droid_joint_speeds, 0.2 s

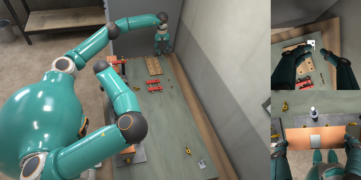R joints 141 25 -77 109 -77 84 20, 321 118 123, 19 3 -98, 9 -100 -1, 126, tips 0 -82 141, 12 80 142, -12 81 142. L joints 113 74 -85 42 -74 86 -20, 642 508 86, 14 -5 -99, 97 -21 14, 22, tips 0 20 146, 12 -19 147, -12 -19 147. Torso joints 388. Base. Camera 350 -397 854, 8 61 -79, 99 -11 1

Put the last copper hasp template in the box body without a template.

[-0.01, -0.01, -0.01, 0.00, -0.01, -0.01, 0.00, 0.00, 0.000, -0.053, -0.017, 0.000, 0.043, -0.014, 0.000, 0.049, -0.017, -0.14, -0.02, 0.02, 0.03, 0.03, -0.12, -0.11, 0.85, 0.000, -0.008, -0.001, 0.000, 0.014, -0.001, 0.000, 0.014, -0.001, 0.000, 0.000, 0.000, 0.00]
